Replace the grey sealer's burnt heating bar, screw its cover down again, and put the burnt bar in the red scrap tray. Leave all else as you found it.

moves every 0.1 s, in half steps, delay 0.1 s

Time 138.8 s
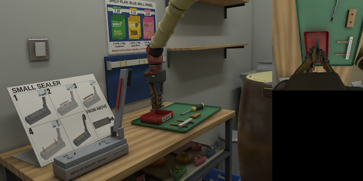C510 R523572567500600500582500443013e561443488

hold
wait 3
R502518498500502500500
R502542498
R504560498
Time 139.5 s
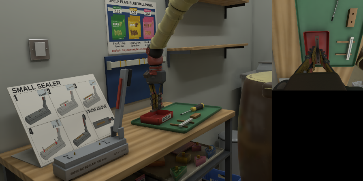C510 R523575567500600500582500443013e561444488

R502554502
R502538500
R502516498
R504502498
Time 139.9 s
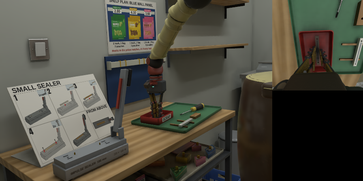C510 R522586567500600500582500443013e560453491

R504498496
hold
hold
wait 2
R502498498498500500514
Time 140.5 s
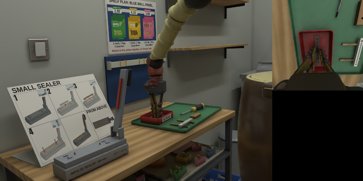C510 R522586567500600500582500443013e560453490

R502498498498500500512
hold
R504498498500500502500
hold
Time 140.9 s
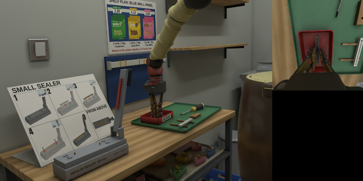C510 R522586567501600500582499443016e560454491

hold
R502496500
hold
hold
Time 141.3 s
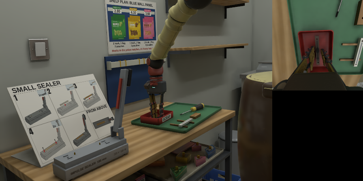C510 R522586567500600500582500442025e560453491

hold
R502464498
R504434498500498500500
R506438497500484500500
R513468489500470500500
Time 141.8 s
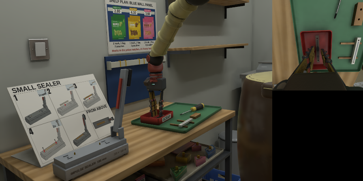C510 R522580567500600500582500443025e561448490

R517488486498462500500
R519490486498462500500
R521494484500462500500
R521494484500462500500
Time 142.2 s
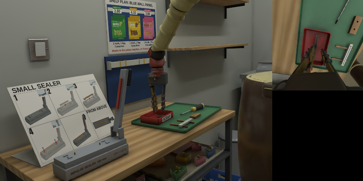C510 R525576565500600500594500465025e562443488

R521492484500462500500
R520494482500462500500
R518494482500462500500
R519494484498462500500
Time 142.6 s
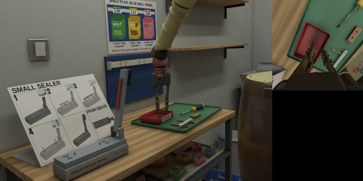C510 R529576561500600500600500493025e564439487

R519494484498462500500
R521496484500462502500
R521496484500462502500
R521492484500462500500
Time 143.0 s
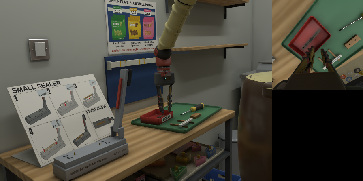C510 R532575558500600500598500521025e566436486

R520494482500462500500
R519494484500462500500
R521496484498462500500
R519494486500462500500
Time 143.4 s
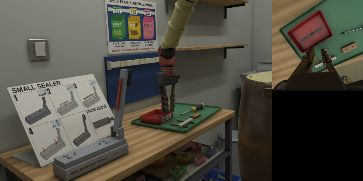C510 R536575555500600500588500548025e567433484

R521494484500462500500
R520496482500462500500
R519494484500462500500
R518496482500462500500
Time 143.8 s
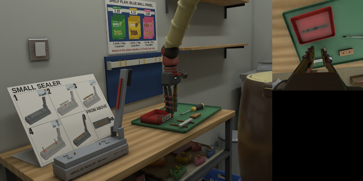C510 R540574552500600500571500571025e569430483

R519494484500462500500
R519494484498462500500
R519494484498462500500
R519494484500462500500
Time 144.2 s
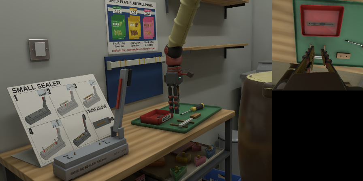C510 R544574549500600500548500588025e571427482

R519494484500462502500
R519496484500462502500
R519496486500462500500
R517496486500462500500
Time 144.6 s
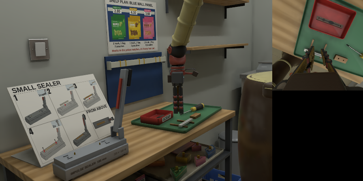C510 R547574545500600500521500598025e573425481

R515496488500462500500
R515496487500462500500
R513494487500462500500
R511494489500464500500
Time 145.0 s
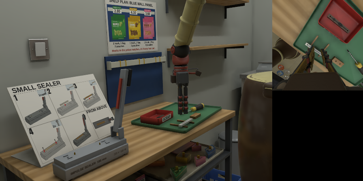C510 R550574543500600500493500600025e575423480

R511496491500464500500
R513498491498462500500
R511498491498462500500
R509498491500462502500
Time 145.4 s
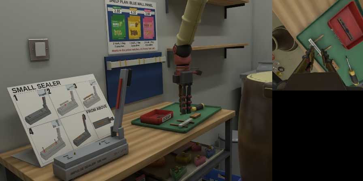C510 R552573541500600500466500594025e576422479

R509498491500462502500
R509498493500462500500
R508500495500462500500
R506502495500462500500
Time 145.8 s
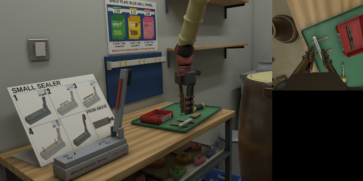C510 R554574540500600500441500581025e576421479

R506502495500462500500
R504500496500464500500
R502498498500478502500
hold
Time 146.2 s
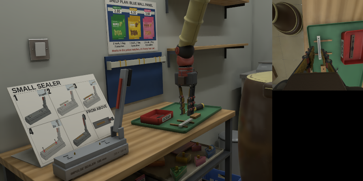C510 R555575539500600500421500561025e576422479

hold
hold
hold
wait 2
R496522502500502500500
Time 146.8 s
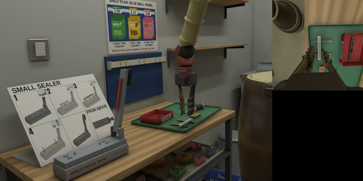C510 R555575539500600500419500558025e577422479

R491546507500504498500
R492554505500504498500
R498538504
R502518498
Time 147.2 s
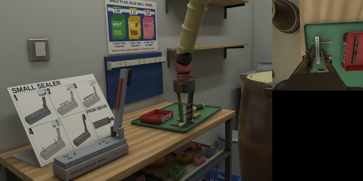C510 R553584541501600499420501560025e574428482

R504502496502500502500
hold
hold
hold
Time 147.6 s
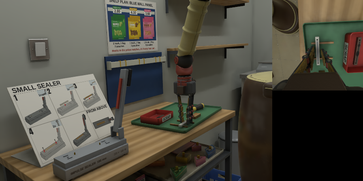C510 R553585540500600500420500560025e574430483

hold
R500498500
R500498500
hold
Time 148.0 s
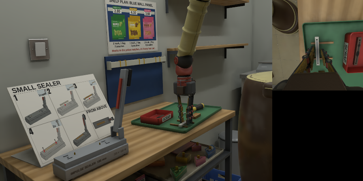C510 R553585541500600500420500560025e574430483

hold
R502496498500500500482
hold
hold
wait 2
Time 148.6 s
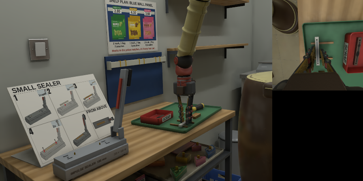C510 R553586540500600500420500560016e574430483

hold
hold
hold
hold
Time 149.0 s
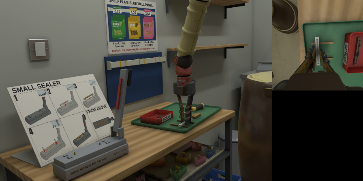C510 R553586540500600500420500560013e574430483

hold
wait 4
R502482498
R502468496502502500500
R495464490506514503500
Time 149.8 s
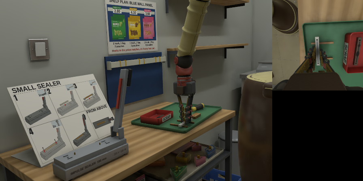C510 R553585540500600500420500560013e574430482

R490472481513528507500
R481478470515534509500
R474482460515534511500
R467484455513534511500
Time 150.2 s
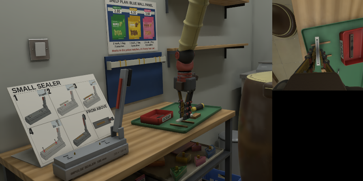C510 R550579537497600508432492572013e575422477

R465486453513534513500
R463486451512534515500
R465486449510534517500
R467486451510534519500
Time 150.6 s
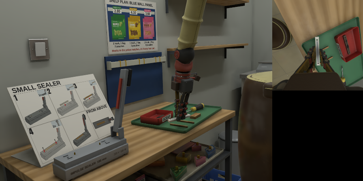C510 R543576527491598520453478586013e571416468

R469486449508534521500
R469488447506532522500
R467488447504532522500
R465490447504530524500
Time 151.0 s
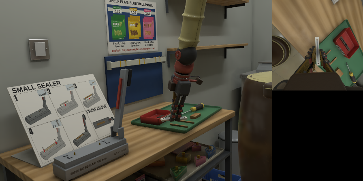C510 R536574517483594529480467592013e569413460

R465490447502530524500
R467492447501530526500
R469492447499530526500
R471492447497528526500
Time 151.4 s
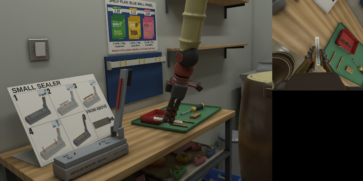C510 R528573506474590536507464593013e567412451

R473492446495528527500
R473492446493528527500
R473494446491528527500
R471494447489526527500
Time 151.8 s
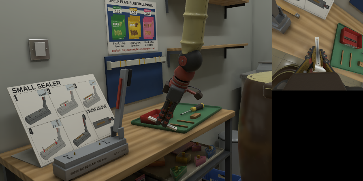C510 R521572494466585540534471590013e564412445

R474498444486526525500
R475496446486526525500
R477496446484524526500
R477496446480524522500
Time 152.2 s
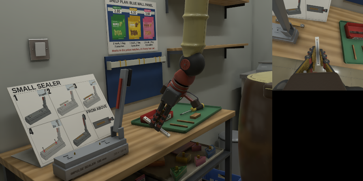C510 R515571483458581540555488582013e561413439

R477496446478524518500
R475496446475526516500
R475498446473526515500
R473498446473526511500
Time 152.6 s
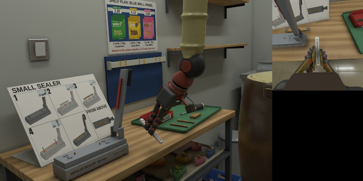C510 R509571471453581536570509571013e557412434

R473496448473524509500
R471494451473526509500
R469494451471526507500
R465494451472526505500
